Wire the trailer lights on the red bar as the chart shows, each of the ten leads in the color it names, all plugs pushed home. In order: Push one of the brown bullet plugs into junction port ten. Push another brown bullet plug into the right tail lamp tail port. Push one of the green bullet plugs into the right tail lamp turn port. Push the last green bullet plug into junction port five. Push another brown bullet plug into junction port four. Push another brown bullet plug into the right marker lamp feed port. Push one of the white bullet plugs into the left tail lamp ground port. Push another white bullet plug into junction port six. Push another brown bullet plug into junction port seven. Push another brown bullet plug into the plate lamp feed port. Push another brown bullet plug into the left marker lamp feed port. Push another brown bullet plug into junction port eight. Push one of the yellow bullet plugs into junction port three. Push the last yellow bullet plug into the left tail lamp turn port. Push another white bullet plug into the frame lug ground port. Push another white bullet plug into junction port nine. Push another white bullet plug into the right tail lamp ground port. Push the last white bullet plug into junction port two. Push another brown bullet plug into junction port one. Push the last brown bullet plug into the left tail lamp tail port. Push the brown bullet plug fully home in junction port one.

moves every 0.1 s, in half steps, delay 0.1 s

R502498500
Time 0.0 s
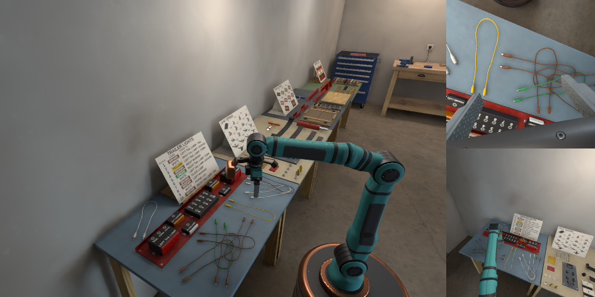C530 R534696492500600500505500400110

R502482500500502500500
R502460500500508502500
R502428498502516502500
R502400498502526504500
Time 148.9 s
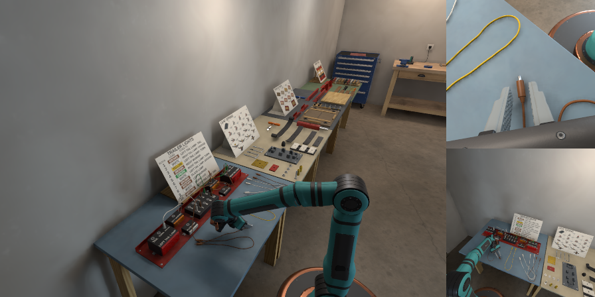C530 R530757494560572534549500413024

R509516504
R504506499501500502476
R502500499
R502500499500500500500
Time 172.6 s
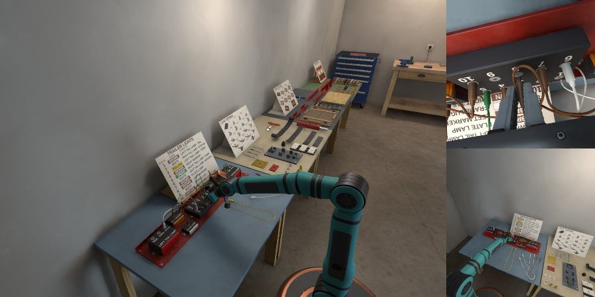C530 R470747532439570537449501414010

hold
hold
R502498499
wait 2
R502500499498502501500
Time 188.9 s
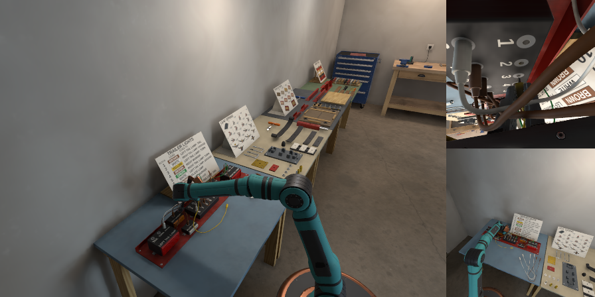C530 R458748539521570568404501528011

R502512498
R502514498
R502518496
R502520496
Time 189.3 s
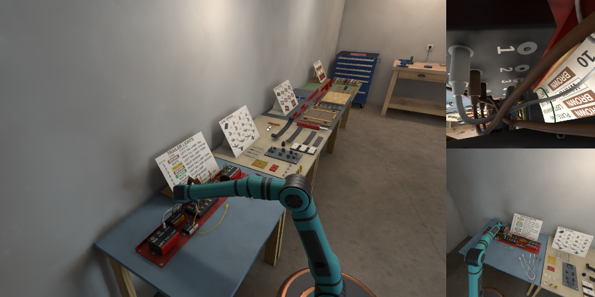C530 R458750539521569569404501528011

R502520496
hold
R502510496
R502502496
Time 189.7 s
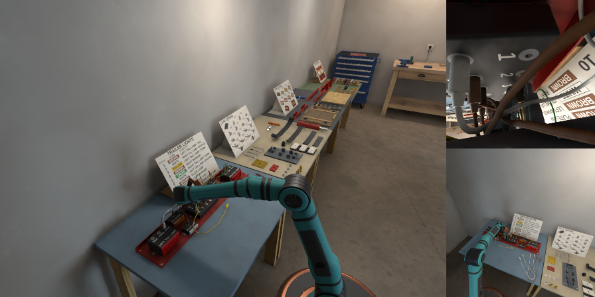C530 R458751539521569570404501528011

R502496496
R502494496
hold
R502494496
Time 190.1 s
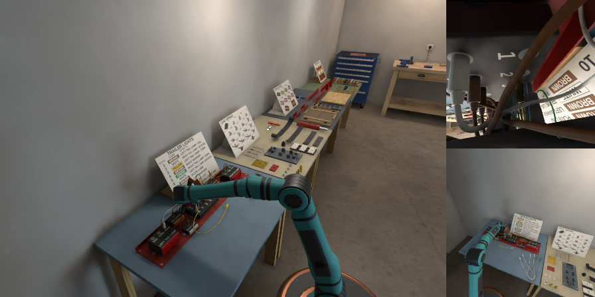C530 R458751539521570569404502528011

hold
hold
R502494496500500500510
R502494496500500500509
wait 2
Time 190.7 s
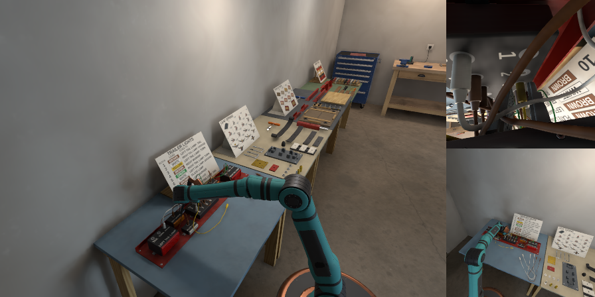C530 R458751539521570569404502528020

R500486494
R497468484
R495444472500496498500
R492426462498488490500
R492418458493474476500
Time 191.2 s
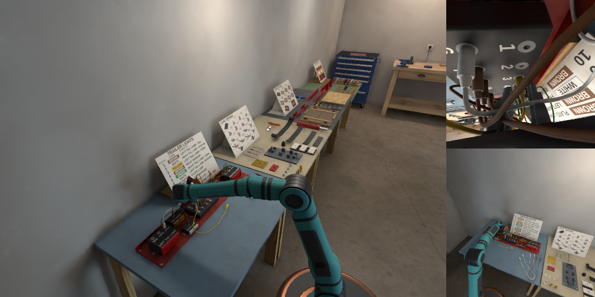C530 R458746537521570569404502527020

R495418460487458460500
R505426462482444447500
R515434466482438441500
R529446469482436439500
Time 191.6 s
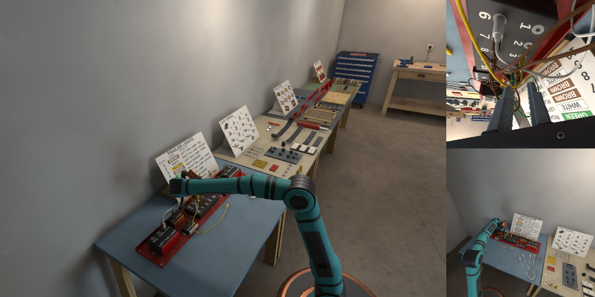C530 R457733530520570568403523504020

R539456475482434439500
R547466480481434439506
R551474482482434439500
R553486487483434439506
